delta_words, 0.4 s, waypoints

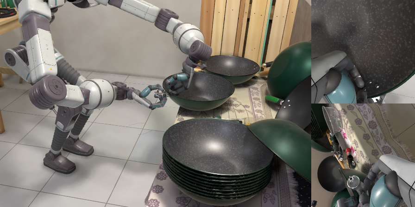R 60 713 1501, 89 -45 8, 42 72 -55, 0, tips 24 43 133, 27 73 136, 9 54 93. L 67 701 1505, -88 40 -26, -27 -86 -42, 0, tips 24 -44 133, 27 -73 135, 9 -54 93. Base. Camera 1347, 1 46 89, 100 -2 0

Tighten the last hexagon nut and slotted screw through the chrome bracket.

R right 2 tipnear 13 cw 6 tipright 4 open 1t500500500i500500500m500500500 L right 0 open 1t500500500i500500500m500499500 B500500500
